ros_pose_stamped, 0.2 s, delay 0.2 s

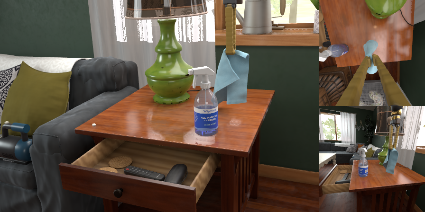R 800 617 916, 1 0 -100, 100 3 1, 4. Camera -645 274 1188, 85 41 -33, 41 -91 -7
pose: {position: {x: 0.8003, y: 0.6166, z: 0.9163}, orientation: {x: 0.696, y: 0.718, z: 0.002, w: 0.003}}
gripper: {position: 0.0045}

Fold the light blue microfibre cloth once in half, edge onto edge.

pose: {position: {x: 0.8003, y: 0.6166, z: 0.9164}, orientation: {x: 0.696, y: 0.718, z: 0.002, w: 0.002}}
gripper: {position: 0.0000}
